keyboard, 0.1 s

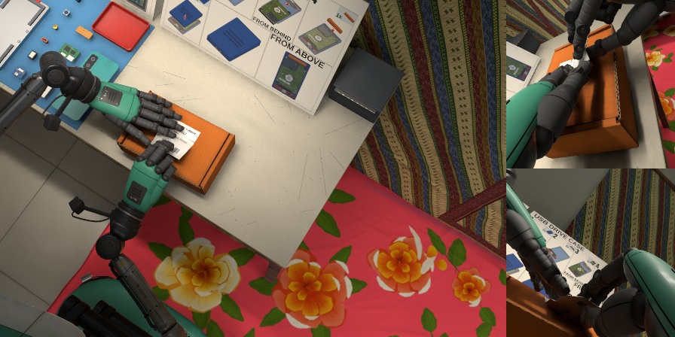R -172 1142 352, 45 47 76, 24 -88 40, 0, tips 15 40 123, 24 51 125, 6 52 125, -10 43 56, -22 41 51. L -251 1201 410, 11 98 -16, -97 14 17, 32, tips 57 -104 74, 26 -145 94, 5 -156 99, -17 -148 94, -40 -123 85. Base. Camera 1237, 1 97 26, 100 -1 0

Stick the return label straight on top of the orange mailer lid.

L> x4 index 1 1 2 middle 0 1 1
